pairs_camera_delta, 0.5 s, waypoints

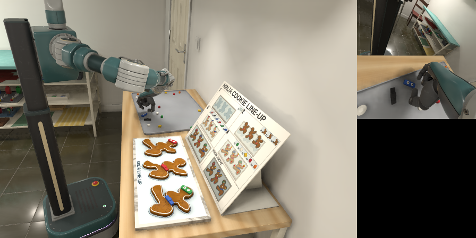R -168 -42 1199, -6 89 46, -82 -31 48, 15, tips 18 26 106, 17 68 108, 7 44 74, -10 40 66, -22 39 59. Base. Camera 554, 5 -88 -46

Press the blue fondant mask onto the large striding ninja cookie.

position x=-2 y=+6 z=+5 rotation rx=+0.2 ry=+0.2 rz=-0.1 grip=+1 thumb thumb_x=+0 thumb_y=-1 thumb_z=+0 index index_x=+1 index_y=+0 index_z=+0 middle middle_x=+0 middle_y=+0 middle_z=+0 ring ring_x=+0 ring_y=+0 ring_z=+0 little little_x=+0 little_y=+0 little_z=-1 | base forward=+0 left=+0 turn_left=+0.0
